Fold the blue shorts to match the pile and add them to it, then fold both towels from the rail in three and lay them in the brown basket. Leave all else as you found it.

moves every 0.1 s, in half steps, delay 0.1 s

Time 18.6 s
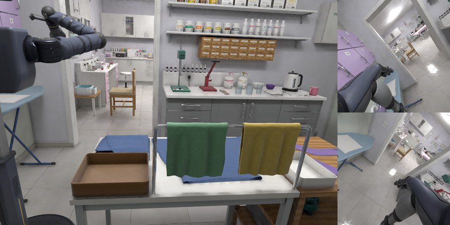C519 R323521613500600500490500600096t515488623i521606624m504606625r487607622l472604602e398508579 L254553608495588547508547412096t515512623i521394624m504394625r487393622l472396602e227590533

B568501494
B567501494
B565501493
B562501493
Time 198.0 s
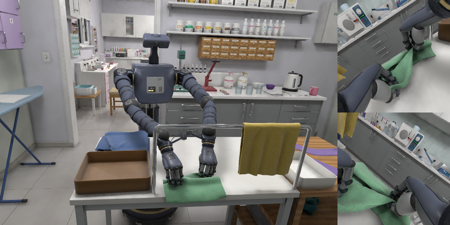C519 R517651446519596481529476407007t516531625i522552626m504553626r487548623l472549610e453596540 L545657468484599495498504600008t516466625i522444626m504442625r488443622l472444610e567595572

Li499502499m500505500r500505500l500506499
Lt500498499i500501499m500505500r500505500
Lm500506500r500506500
Lt500488497i500509498m500502499
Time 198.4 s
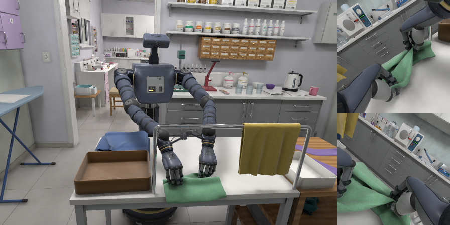C519 R517651446519596481529476407007t516531625i522552626m504553626r487548623l472549610e453596540 L545656468484599495498504600005t515466625i521445626m504445626r488448622l472451609e567595572

Lt501476492i499515495m500504497r500504499
Lt503465485i498520492m501506495
Lt503464484i497520491m501508496r501505497
Lt503465484
Lm500508496
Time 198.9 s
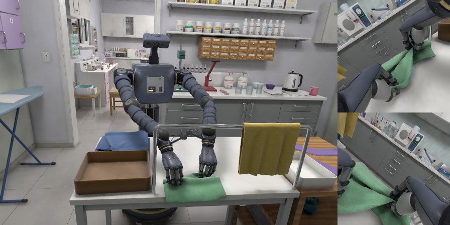C519 R517651446519596481529476407007t516531625i522552626m504553626r487548623l472549610e453596540 L545656468484599496498504600002t516464625i522448626m505447625r488452621l472451609e567595572

hold
hold
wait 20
R499496504 L501504502
R497490510 L501498504
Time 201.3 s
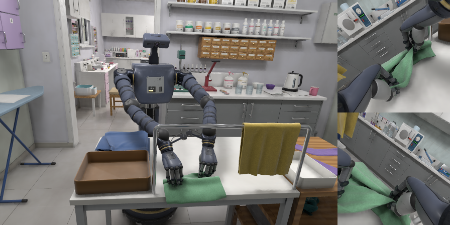C519 R517651446519596481529476407007t516531625i522552626m504553626r487548623l472549610e453596540 L545656468484599496498504600001t517464625i522448626m504447625r488453621l472451609e567595572

R496484515 L501488504
R493476523 L501474504r500502499
R489470530 L502464507
R489466532 L502460509498500499500
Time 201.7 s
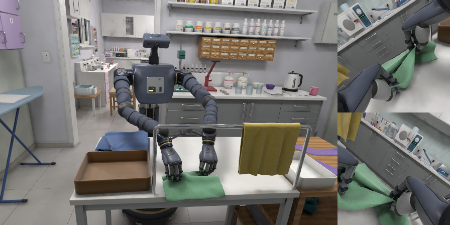C519 R515647450519596481529476407006t516531625i522552626m504553626r487548623l472549610e444600539 L545653469484599496498503600001t517464625i523447626m504447625r488454621l472451609e569594573

R489468537498502499500 L501460511494500500500
R488470540497502497500e451514498 L501462513489502501500
R488472542499504498500 L502462513485504500500
R487472544499504498500 L502462515485504500500
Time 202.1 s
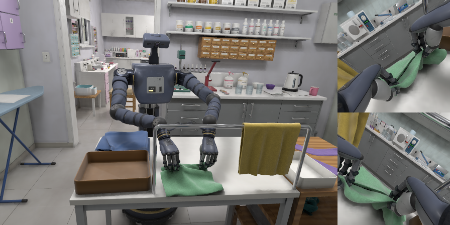C519 R513640458519596479527474407006t516531625i522552626m504553626r487548623l472549610e433604539 L546644471485598490499509600001t517463625i523447626m504447625r488454620l472451609e577592576

R487472544497504497500 L502464515485502500500
R486472542 L502464515485502500500
R489470538499502498500 L502464515485504500500
R492470535497504497500 L502462515488504499500e529490523
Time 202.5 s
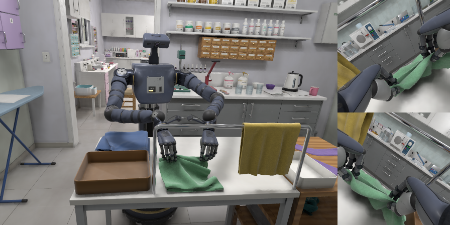C519 R510633467521595476524472407006t516531625i522552626m504553626r487548623l472549610e424607540 L546636474485597479501521598001t517463625i523447626m504447625r488454620l472451609e584591582

R494468529497504497500 L502462515488502499500e527488520
R495466524496502499500 L501460513487502501500
R497464518496502499500e491490495 L499460512489502501500
R498462514496502499500 L499458510492502500500
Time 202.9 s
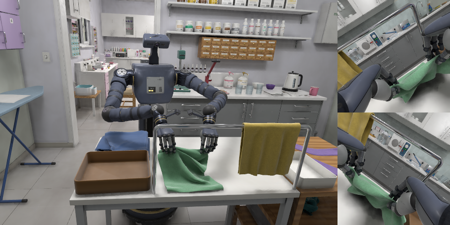C519 R509626473522594473521468408006t516531625i522552626m504553626r487548623l472549610e421608541 L546627477484594471503530595001t517463625i523447626m504447625r488454620l472451609e590589586

R498460514494500500500 L499456510494500498500
R498456514492498500500 L499454510494500498500
R499452512494500500500 L499454510492500500500
R499452510494500500500 L499452510492500500500
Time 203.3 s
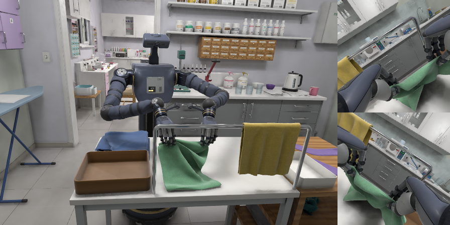C519 R509617476522592468521464409006t516531625i522552626m504553626r487548623l472549610e419606540 L546617479485593466503535594001t517463625i523447627m504447625r488454620l472451609e593587589

R499450510494500500500 L499452510494500498500
R498450508494500498500 L500452508494500498500
R498454506494500498500e496480491 L498456508494500500500
R499460504494500500500 L498462508496500501500
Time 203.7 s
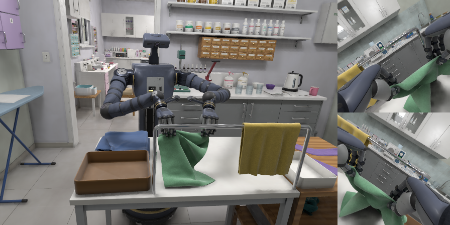C519 R509606478522591464521460411006t516532625i522553626m504553626r487548623l472549610e420603538 L546607481485591461503540591001t517462625i523447627m504446625r488454620l472451609e595584590

R499466502 L501470504496500499500
R499478502496500499500 L499478502
R500488500 L499490502
R500496500
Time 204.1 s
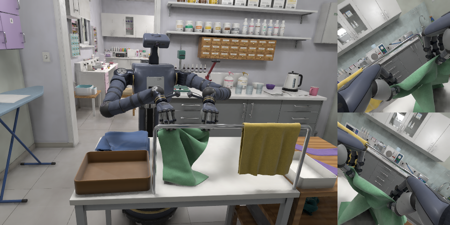C519 R509600478523589461521456412006t516532625i522553626m504553626r487548623l472549610e420600537 L546601482486590459504542591001t517462625i523447627m504446625r488454620l472451609e596582591

hold
hold
hold
hold
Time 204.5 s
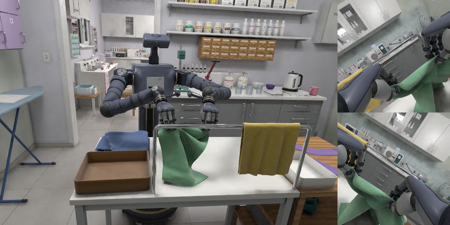C519 R509600478523589461520456412006t516532625i522553626m504553626r487548623l472549610e420599537 L546601482486590459504542591001t517462625i523447627m504446625r488454620l472451609e597582591

hold
hold
hold
hold
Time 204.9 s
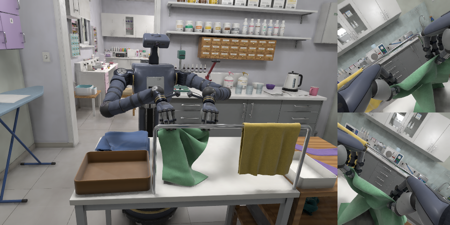C519 R509600478523589461520456412006t516532625i522553626m504553626r487548623l472549610e420599537 L546601482486590459504542591001t517462625i523447627m504446625r488454620l472451609e597582591

hold
hold
L500498500
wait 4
R499500504 L500500506
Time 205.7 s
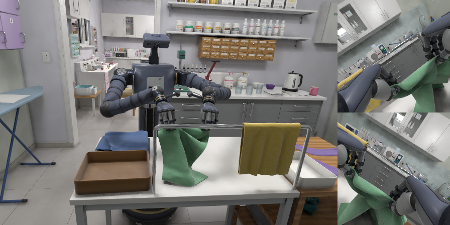C519 R509600478523589461520456412006t516532625i522553626m504553626r487548623l472549610e420599537 L546601482486590459504542591001t517462625i523447627m504446625r488454620l472451609e597582591

R497500510 L499500512
R498502514 L499502518498500499500
R497502518 L497502524e512500516
R498504522 L496504530e517496521
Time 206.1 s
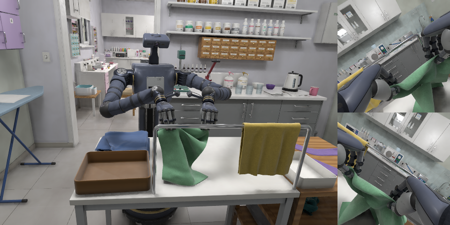C519 R508600480523589461520456412006t516532625i522553626m504553626r487548623l472549610e419600537 L546601485486590458504543590001t517462625i523447627m504446625r488454620l472451609e598583592

R497506526 L496504536e516502523
R496508530 L495506540
R497510532 L496508543499500502500
R497510532 L494510544
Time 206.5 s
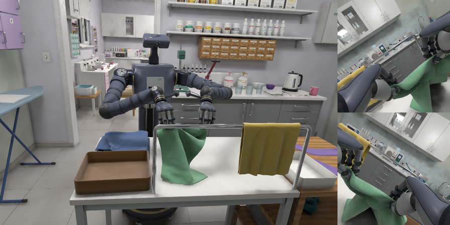C519 R508602486523589461520456412006t516532625i522553626m504553626r487548623l472549610e418602538 L545602493486589458504543590001t517462625i523447627m504446625r488454620l472451609e601583597

R497512532 L494510544
R497512532 L494512542
R497512530e493506504 L494512542
R496514530502500501500 L494514542
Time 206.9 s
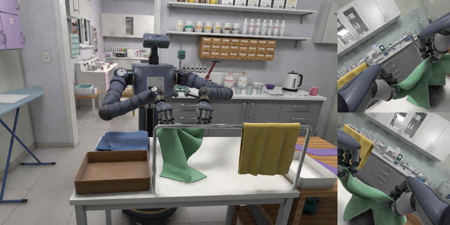C519 R507604493523589461520456412006t516532625i522553626m504553627r487548623l472549610e417605540 L544605502485589457503543590001t517462625i523447627m504446625r488454620l472451609e604585604

R496514530 L495512540
R496516530 L495514540500502500500
R498516529 L493516540
R498516529502500501500 L493518540
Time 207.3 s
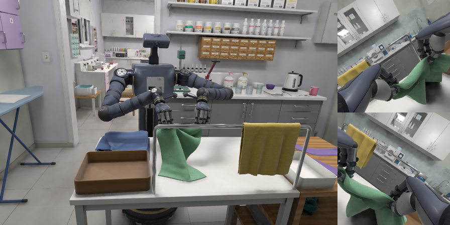C519 R506608500523589461521457412006t516532625i522553626m504553626r487548623l472549610e415607541 L542608511485589457504544590001t517462625i523447627m504446625r488454620l472451609e607587610

R498518529 L493518540502500501500
R498520529 L493520538e509502526
R496522528502500501500 L493522538e507502525
R496522528 L493524538502500501500e507502525
